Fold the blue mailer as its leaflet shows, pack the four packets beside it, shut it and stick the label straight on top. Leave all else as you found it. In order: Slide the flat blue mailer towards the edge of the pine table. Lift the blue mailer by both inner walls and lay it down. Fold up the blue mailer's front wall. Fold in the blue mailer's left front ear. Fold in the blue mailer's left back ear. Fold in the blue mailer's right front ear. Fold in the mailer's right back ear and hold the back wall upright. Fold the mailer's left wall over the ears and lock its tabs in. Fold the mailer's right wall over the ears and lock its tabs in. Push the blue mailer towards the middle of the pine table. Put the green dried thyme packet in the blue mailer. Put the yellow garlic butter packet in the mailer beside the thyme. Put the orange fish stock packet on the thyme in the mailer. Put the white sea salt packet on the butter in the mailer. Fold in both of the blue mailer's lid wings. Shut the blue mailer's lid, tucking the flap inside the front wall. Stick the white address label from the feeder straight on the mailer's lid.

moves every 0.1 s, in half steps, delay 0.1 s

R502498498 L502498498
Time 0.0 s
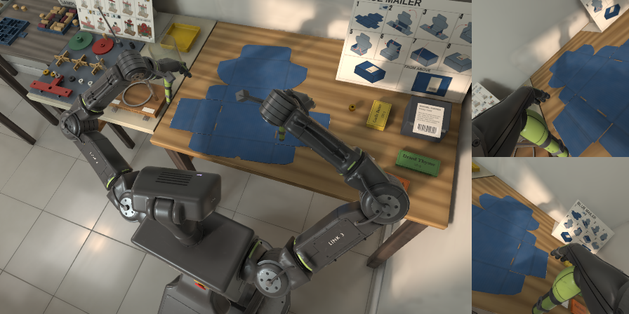C560 R511694383500600501548499588096t515488623i521606624m504606625r487607622l472604602e554675315 L424702431500600500453500412096t515512623i521394624m504394625r487393622l472396602e349695397

B496501502
B484502506
B469504511
B456506516
B447507520
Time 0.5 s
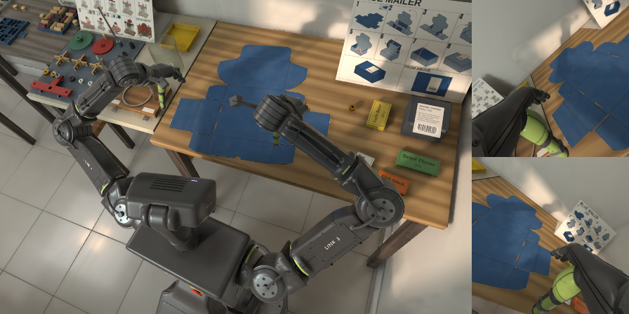C560 R505695378500600500546500589096t515488623i521606624m504606625r487607622l472604602e550675311 L417703424500600500455500411096t515512623i521394624m504394625r487393622l472396602e344695390

B444507521
B445506520
B452506518
B465504513
B479503508
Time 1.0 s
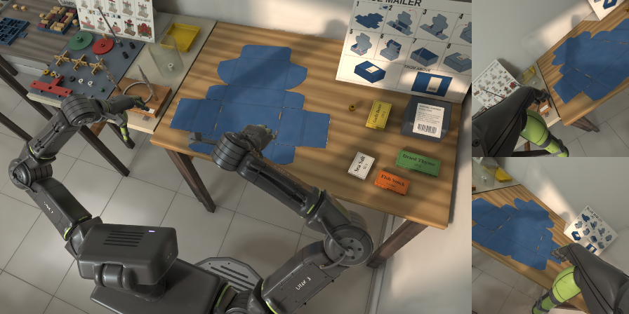C560 R482694357500600501539499592096t515488623i521606624m504606625r487607622l472604602e532675296 L391702397501600501462501408096t515512623i521394624m504394625r487393622l472396602e322695359

hold
hold
hold
hold
hold
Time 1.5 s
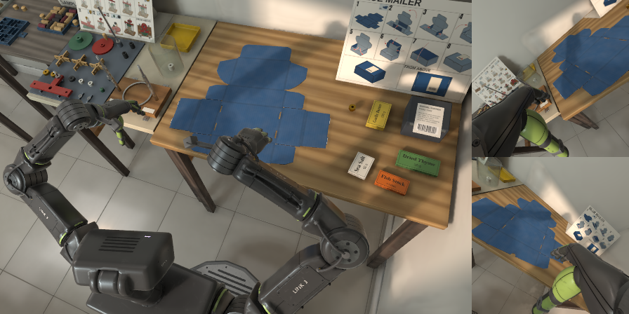C560 R481695357500600500538500592096t515488623i521606624m504606625r487607622l472604602e529675293 L389703395500600500462500407096t515512623i521394624m504394625r487393622l472396602e318695353

hold
hold
hold
hold
E487502
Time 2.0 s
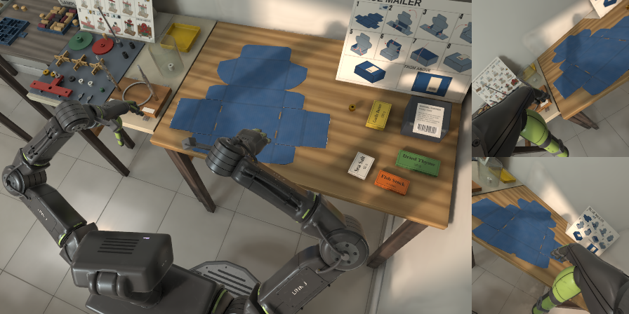C560 R480694356500600501538499592096t515488623i521606624m504606625r487607622l472604602e529675293 L388702395500600500462500407096t515512623i521394624m504394625r487393622l472396602e318695353

E463505
E440508
E434509
E450507
hold
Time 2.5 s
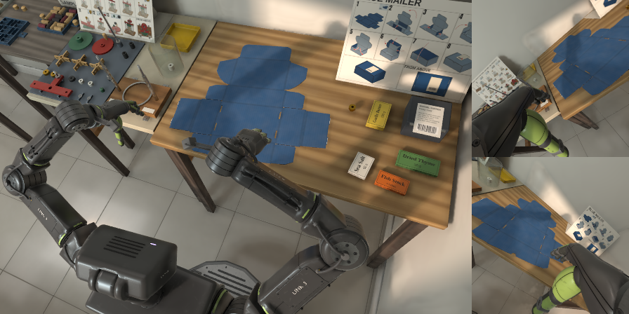C560 R480694356500600501538499592096t515488623i521606624m504606625r487607622l472604602e529675293 L388702395500600500462500407096t515512623i521394624m504394625r487393622l472396602e318695353

hold
hold
hold
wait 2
R524512531507498497500t500503501i500497501m500496500r500497500l500498501 L524510533509498496500t500497501i500503501m500504500r500504500l500502501
R547524567516496496500t500512501i500488501m500488500r500488500l500491505 L548522571517496495500t500489501i500512501m500512500r500512500l500509505
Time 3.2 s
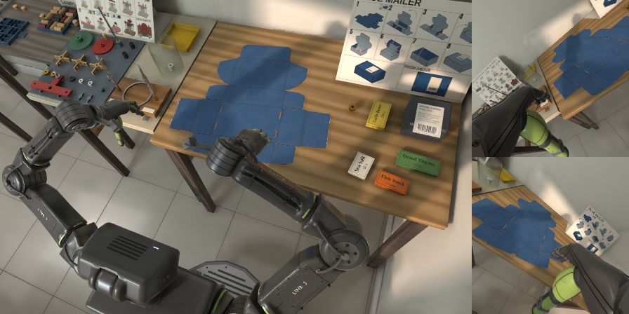C560 R480694356500600501538499592096t515488623i521606624m504606625r487607622l472604602e529675293 L388702395500600500462500407096t515512623i521394624m504394625r487393622l472396602e318695353

R558532584516496496500m500488500r500488500l500492504 L560528588521496494500t500488501m500512500r500512500l500508504
R558532584517496495500t500513500i500488500m500488500r500489500l501493503 L560528588521494494500t500487500i500512500m500512500r500512500l500507503
R555530581517496495500t500511500i500490500m500488500r500488500l501489503e515532509 L557528587523494493500t500489500i500511500m500512500r500512500l501511503e535504529
R554528579517496495500t500512500i500488500m500488500r500488500l500487502e512530508 L557526582523496493500t500488500i500512500m500512500r500512500l500513502e537504528
R554528579519496494500t500514500i500489500m500488500r500488500l499488501 L556526583523496493500t500486500i500511500m500512500r500512500l500512501e541510531
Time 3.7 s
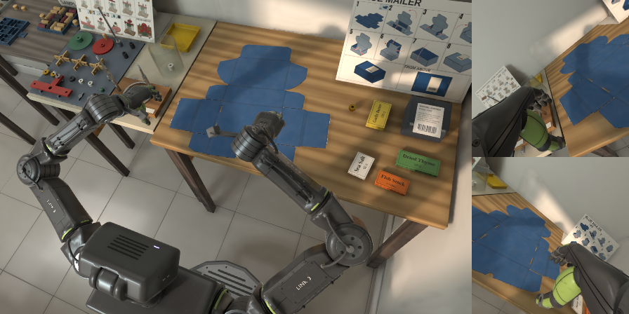C560 R494702378504599514535485593071t515504624i521589626m504590625r488591622l473591609e534685296 L403709418506598518467519407071t515496624i521411626m504410625r488410622l473409609e326697361

R557530581519496494500t500512500i500489500m500488500r500488500 L556528585523494493500t500488500i500511500m500512500r500512500e546512533
R557530581519496494500t500505500i500497500m500493500r500493500 L559528586523494493500t500490500i500505500m500507500r500505500l500506499e550516533
R555530581519496494500t501509499i500494499m500497499r500494500l500496499 L559528586523494493500t500498500i500506500m500505500r500505500l500502499e554516532
R553530582519496494500t500502500i500496500m500497500r500497500l500497500 L556528585523496493500t500498500m500503500r500503500l500503500e558518530
R552528580519496494500t500501500i500498500m500499500l500497500 L553526582523496493500t500497499i500504499e559520528
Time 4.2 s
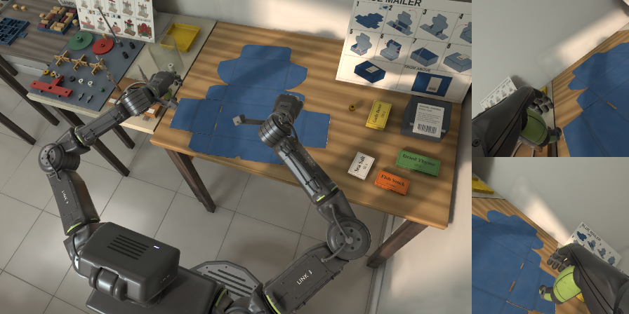C560 R509710401509595530530469590042t515519624i521577625m504575625r488575622l472578610e535694301 L419717442510592537473538412040t515480625i521425626m504425625r488424622l473424609e340700370

R555530581519496494500t501516497i500491499m500494499l500499500 L546524570521496494500t501484497i500509498m500505499
R553530582519496494500t499500500i500499500m500499500 L538518556517496495500t500496499i500503499m500502499
R551528578519496494500t501513497i500492498m500496499 L532514547513496495500t500503501i500498501m500499500
R547524572517496493500t499492502i500503501m500501501 L527510539511498495500m500498501
R538520556513498495500t500494501 L515506520507498497500
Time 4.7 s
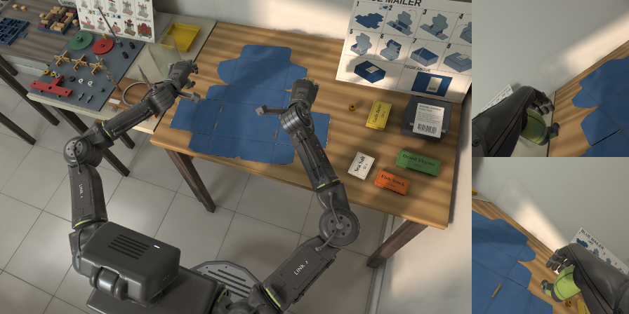C560 R524719424512589545524454585028t515527623i521570625m504571625r488573622l472575609e532704309 L431723461513585551478553418029t515474623i521431625m504429625r488427622l473425610e354705376

R529514544512498497500e476516527 L504500505
R524510538512498497500i500502500m500501500
R523510534510498498500t500499500
R515508520506500498500
R505500507
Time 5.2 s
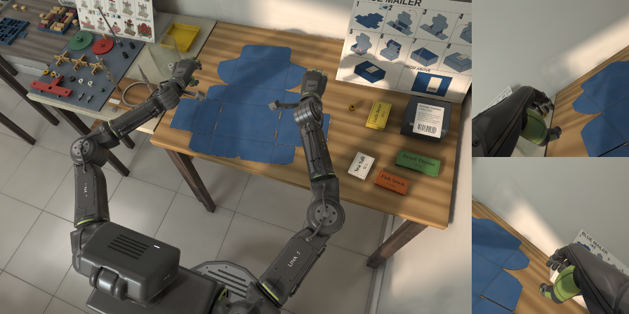C560 R532723436513584553521446581035t515522624i521572626m504572625r488573622l472575609e526709317 L433724464514583554480556419036t515479625i521428626m504428626r488427622l473425610e356706376

hold
hold
hold
R501498497
L499496498
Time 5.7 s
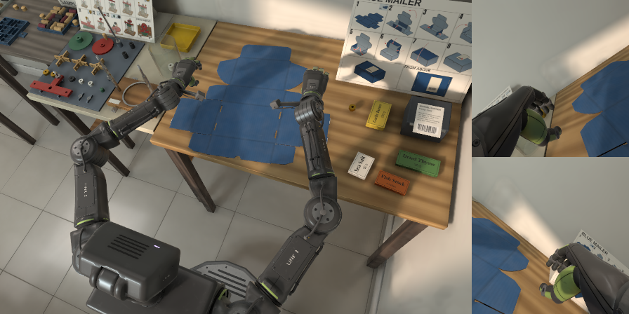C560 R533724439514583554520444580036t515521624i521572625m504572625r488573622l472575609e525709318 L433724464514583554480556419036t515479625i521428626m504428626r488427622l473425610e356706376

L498494496
hold
hold
hold
R499522498 L501522497
R499546498 L501546497
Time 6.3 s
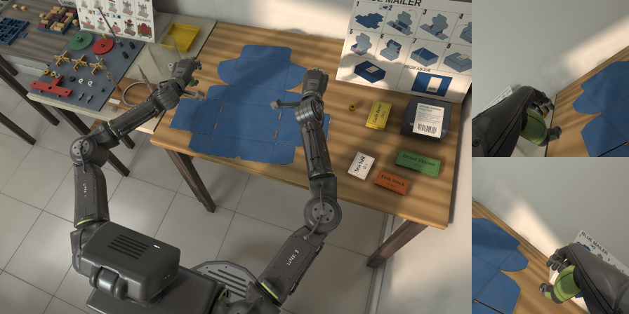C560 R534724439514583554521444580036t515521624i521572625m504572625r488573622l472575609e525709318 L433723464514583554480555419036t515479625i521428626m504428626r488427622l473425610e356706376

R499558498 L499558498
R501554497 L499552498e499522503
R498544496 L498542496e501514502
R498532496 L500532496
R498524496 L500524496
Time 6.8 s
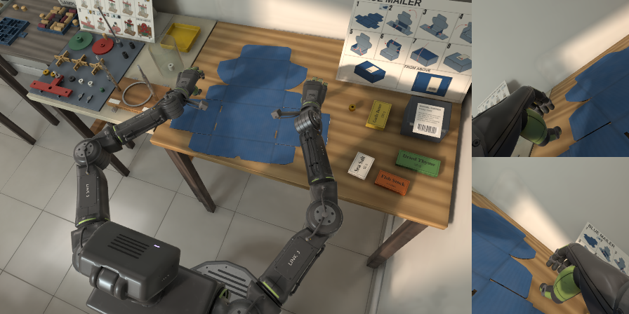C560 R534737439514583554521444580036t515521624i521572625m504572625r488573622l472575609e526716317 L433737464514583554480556419036t515479625i521428626m504428626r488427622l473425610e355712377

R498520496 L501520497
R497510497 L501510497
R499508498 Lt500501500
Rt500496501
Rt500495501 Lt500503501
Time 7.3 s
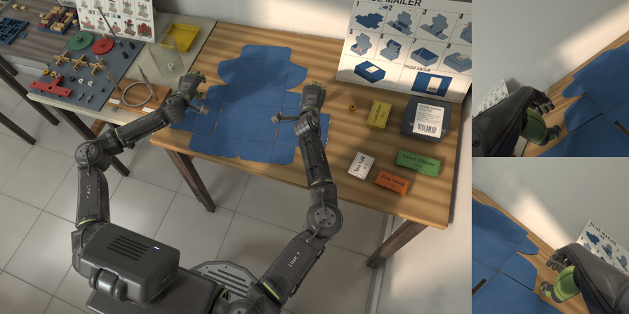C560 R533741438514583554520444580032t515525624i521572625m504572625r488573622l472575609e526719317 L433741463514583554480556419034t515477624i521428626m504428626r488427622l473425610e355714377

R497506499t500494501 L502504499501502502500
R489506494500506500500t500493501 L506502489501508502500t500504501
R478504483500514500500t501492501e508502493 L508500477500514500500
R476500462500512500500t502491501e525502477 L504498462499512498500t501507500
R479500444500508500500t502489502e537502463 L497498451500508500500
R485502432 L496498448t501508500
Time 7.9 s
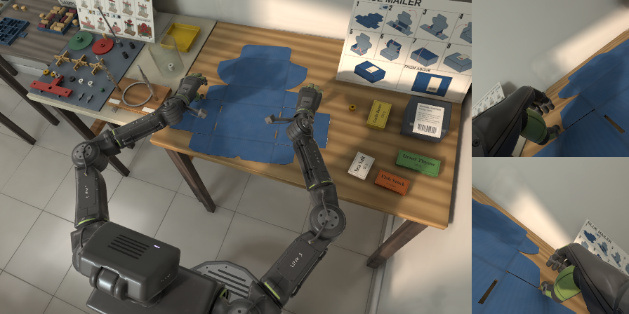C560 R530741435518583553526444579032t515525624i521572625m504572625r488573622l472575609e529719314 L434741459518583553474556421033t515475624i521428626m504428626r488427622l473425610e352714376

R488502427498504501500t500490501 L495498446500504500500
R489504425 L494500448
R487504425498502501500t499490501 L494500448
R488504427498502501500e533500454 L494500448498504501500t500505501e475498491
R486504428498504501500e527498455 L494500448e479494491
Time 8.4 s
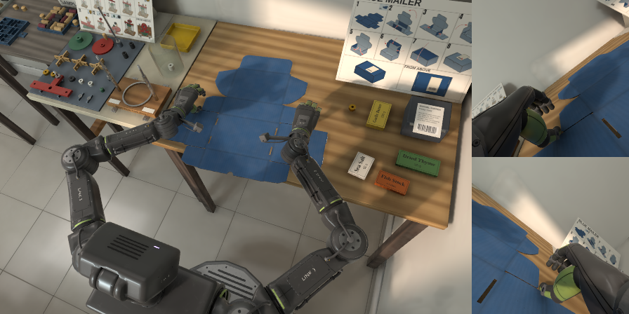C560 R527740418520582553528443577035t516522624i521572625m504572625r488573622l472575609e540720301 L433740447519583553472556422036t515479624i521428626m504428626r488427622l473425610e344715374

R487506425e524500453 L492500449500502500500e477496490
R487506425t498491500 L491500447500502500500
R488504427498502501500 L493502447498504501500
R487504432 L495502450t500504501
R491506456 L498500468
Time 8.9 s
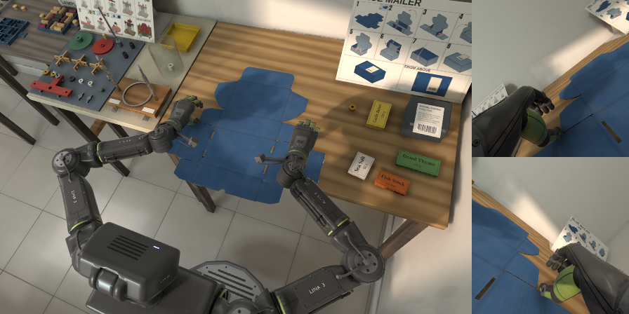C560 R523740397521582553530443576036t516521624i521572625m504572625r488573622l472575609e547720288 L431740432521583552469556423036t515479624i521428626m504428626r488427622l473425610e337714371

R497506482
R498506496496502500500 L500502500
L500502500
R499504498498500501500
Rt499492501 Lt500503500
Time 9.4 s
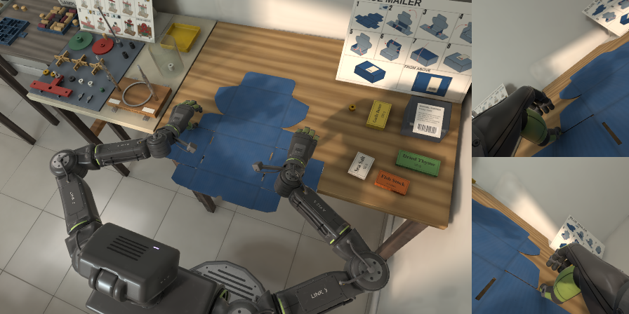C560 R521740392521583552531444577036t515521624i521572625m504572625r488573622l472575609e548720285 L430740428521583552469556423037t515480625i521428626m504428626r488427622l473425610e336714371

hold
hold
R501500497e500492500 L500496500
R501490497e500482500 L500488500e500484500
R501478497t499493501e500474500 L499474498e500474500
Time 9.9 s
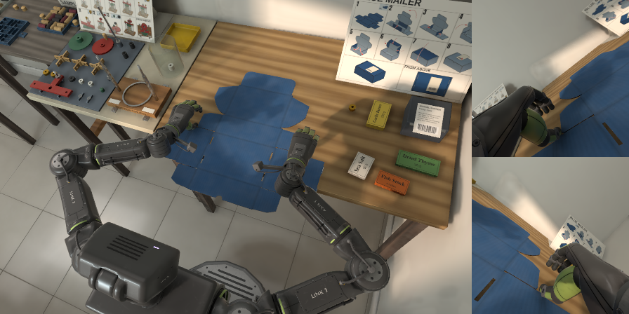C560 R521740392521583552531444577038t515519625i521572625m504572625r488573622l472575609e548720285 L430740428521583551469555423038t515481625i521428626m504428626r488427622l473425610e336714371

R498466496t500497500e500466500 L499462498t500498500e500464500
R498454496t501504500e500458500 L499454498t500497500e500456500
R499448498t501507499e501456502 L499448498e500456500
R500446500e499456503 L499446498e500456500
R499448498e499456503 L499448498e500456500
